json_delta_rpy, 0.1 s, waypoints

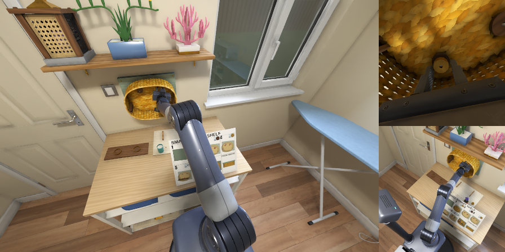R 874 128 395, 100 1 1, -1 96 29, 39. Base. Head -14 43. Camera 22 133 810, 71 -18 -68, -25 -97 0

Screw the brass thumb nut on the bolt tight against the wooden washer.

{"arm": {"position": {"x": -0.7, "y": 0.0, "z": -1.0}, "rotation": {"roll": -0.8, "pitch": 0.3, "yaw": 0.0}, "grip": 0.37}, "base": {"forward": 0.5, "left": 0.1, "turn_left": 0.0}, "head": {"pan": -0.1, "tilt": 0.0}}
